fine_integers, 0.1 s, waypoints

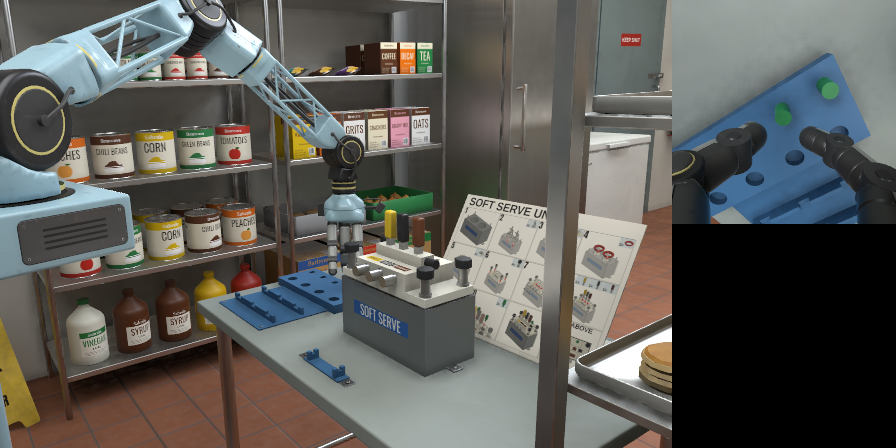R 823 92 86, -5 -4 -100, -72 -69 6, 28, tips 0 -27 176, 30 121 160, 0 24 178, -30 125 157. Base. Camera -203 -892 527, 69 68 -23, 70 -72 -3
82268,9218,8595,28453,-12063,-465,2793,0,-2727,17595,3034,12127,16006,0,2396,17757,-3034,12462,15683,0,0,0

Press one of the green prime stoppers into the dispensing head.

82378,8953,6277,28453,-12063,-461,2601,0,-2528,17595,3034,12468,15674,0,2351,17792,-3034,12416,15749,3,0,0
